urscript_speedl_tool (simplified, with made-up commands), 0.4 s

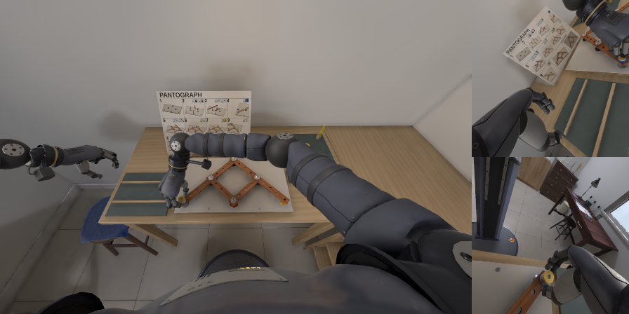R -204 568 235, 0 100 -1, -44 0 -90, 27, tips 15 27 124, 24 68 125, 7 69 125, -10 40 66, -21 39 59. L -475 489 311, 0 100 0, -56 0 -83, 41, tips 15 -19 124, 24 -75 125, 6 -75 125, -10 -40 65, -21 -39 59. Base. Head -9 53. Camera 640, 0 80 61, 100 0 0

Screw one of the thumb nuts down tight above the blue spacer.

right: speedl(in_tool([-0.003, 0.003, 0.001, 0.01, 0.01, -1.33]), a=5)
right: rq_move(187)
right: set_thumb([-0.003, -0.026, 0.006])
right: set_index([0.000, -0.006, 0.002])
right: set_middle([0.001, 0.008, 0.004])
right: set_ring([0.000, 0.000, 0.007])
right: set_little([0.000, 0.000, 0.003])
left: speedl(in_tool([0.000, 0.000, 0.000, 0.00, 0.00, 0.00]), a=5)
left: rq_move(145)
left: set_thumb([0.000, 0.000, 0.000])
left: set_index([0.000, 0.000, 0.000])
left: set_middle([0.000, 0.000, 0.000])
left: set_ring([0.000, 0.000, 0.000])
left: set_little([0.000, 0.000, 0.000])
set_base([0.000, 0.000, 0.000])
set_head([0.00, 0.00])
